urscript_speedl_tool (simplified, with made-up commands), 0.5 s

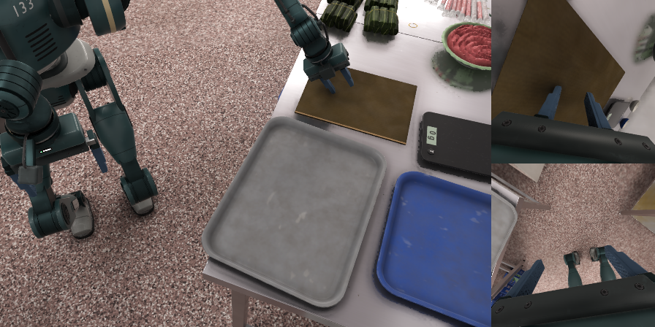R -295 596 377, 0 100 0, -91 0 -42, 110. L 279 800 815, 58 81 -3, 81 -58 -4, 43. Camera 833, 2 83 56, 100 -2 0

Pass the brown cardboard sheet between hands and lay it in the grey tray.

right: speedl(in_tool([0.000, 0.000, 0.000, 0.00, 0.00, 0.00]), a=5)
right: rq_move(0)
left: speedl(in_tool([0.038, -0.097, -0.067, 0.00, 0.00, 0.00]), a=5)
left: rq_move(150)
